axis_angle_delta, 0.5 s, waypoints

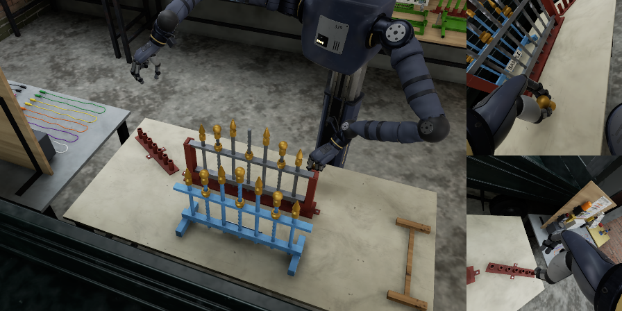R 661 -420 424, 0 0 -100, 90 -43 0, 40, tips 15 19 124, 24 74 125, 6 74 125, -10 41 66, -22 40 59. L 323 145 63, 6 -2 -100, -91 41 -6, 14, tips 14 -31 125, 25 -60 126, 6 -60 125, -10 -41 58, -21 -40 53. Base. Camera 1344 648 1252, -51 -48 -71, -68 74 -1

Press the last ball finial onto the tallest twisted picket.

right position: 0.0 0.0 0.0; gripper: 4.0; thumb: 0.0 0.0 0.0; index: 0.0 0.0 0.0; middle: 0.0 0.0 0.0; ring: 0.0 0.0 0.0; little: 0.0 0.0 0.0
left position: 5.8 -5.8 8.3; rotation: 0.41 0.61 -0.67 0.1; gripper: 0.0; thumb: 0.3 -1.7 -0.5; index: -0.3 1.0 -0.4; middle: 0.0 0.6 -0.2; ring: -0.1 -0.1 -0.1; little: 0.0 -0.1 -0.1
base: 0.0 0.0 0.0
